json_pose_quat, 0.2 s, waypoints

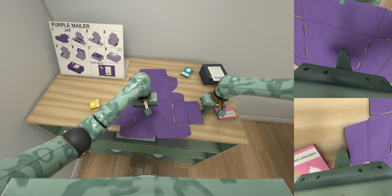R 449 -300 815, 0 11 -99, -1 99 11, 0. L 443 -3 829, -1 -14 -99, 0 99 -14, 0. Base. Head 0 55. Camera 126 0 1398, 57 0 -82, 0 -100 0
{"right": {"position": [0.449, -0.300, 0.815], "rotation": [0.002, -0.003, 0.999, 0.053], "gripper": 0.000}, "left": {"position": [0.443, -0.003, 0.829], "rotation": [0.005, 0.000, -0.998, 0.069], "gripper": 0.000}, "base": [0.000, 0.000, 0.000], "head": [0.002, 0.961]}

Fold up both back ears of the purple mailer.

{"right": {"position": [0.449, -0.299, 0.815]}, "left": {"position": [0.443, -0.005, 0.813], "rotation": [0.002, 0.001, -0.997, 0.072]}}
